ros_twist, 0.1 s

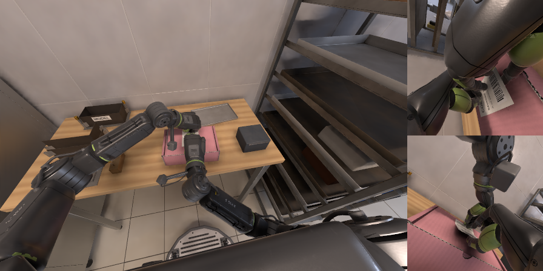R 457 -29 109, 72 -8 -69, 69 -7 72, 11, tips 16 27 125, 16 63 125, 6 44 73, -10 41 65, -21 40 58. L 531 -40 97, 45 3 -89, -8 100 -1, 0, tips 14 -40 123, 21 -49 125, 4 -50 125, -13 -51 122, -27 -53 109. Base. Head -11 49. Camera 99 -15 555, 65 -12 -75, -19 -98 0

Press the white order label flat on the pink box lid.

right_twist: {linear: {x: -0.038, y: 0.002, z: 0.001}, angular: {x: 0.05, y: 0.05, z: 0.00}}
right_gripper: {position: 0.011}
right_thumb: {thumb_x: -0.003, thumb_y: 0.012, thumb_z: -0.003}
right_index: {index_x: 0.000, index_y: 0.000, index_z: 0.000}
right_middle: {middle_x: 0.000, middle_y: 0.000, middle_z: 0.000}
right_ring: {ring_x: 0.000, ring_y: -0.010, ring_z: 0.001}
right_little: {little_x: 0.000, little_y: 0.000, little_z: 0.000}
left_twist: {linear: {x: 0.000, y: 0.000, z: 0.000}, angular: {x: 0.00, y: 0.00, z: 0.00}}
left_gripper: {position: 0.001}
left_thumb: {thumb_x: 0.000, thumb_y: 0.000, thumb_z: 0.000}
left_index: {index_x: 0.000, index_y: 0.000, index_z: 0.000}
left_middle: {middle_x: 0.000, middle_y: 0.000, middle_z: 0.000}
left_ring: {ring_x: 0.000, ring_y: 0.000, ring_z: 0.000}
left_little: {little_x: 0.000, little_y: 0.000, little_z: 0.000}
cmd_vel: {linear: {x: 0.000, y: 0.000}, angular: {z: 0.00}}
head: {pan: 0.00, tilt: 0.00}
